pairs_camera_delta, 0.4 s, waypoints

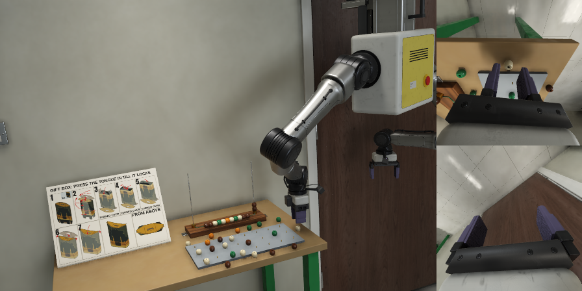R 748 133 1911, 9 97 24, -99 5 16, 94. L 311 278 1636, 9 97 24, 16 22 -96, 34. Base. Camera 1503, -9 -97 -24

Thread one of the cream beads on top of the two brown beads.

R: position x=+0 y=+0 z=+0 | L: position x=+0 y=+23 z=+6 | base forward=+0 left=+0 turn_left=+0.0
